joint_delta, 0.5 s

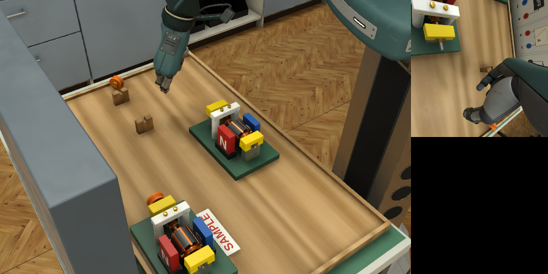R joints -3 35 120 6 -54, 514 2 93, -5 -49 -87, 61 67 -41, 25, tips 15 19 124, 15 75 125, 6 43 74. Torso joints 751. Base. Camera 630 792 665, -17 -71 -69, -97 24 -1

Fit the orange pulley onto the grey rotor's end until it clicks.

R530604266808150501t500499500i500500500m500500500 B500500500
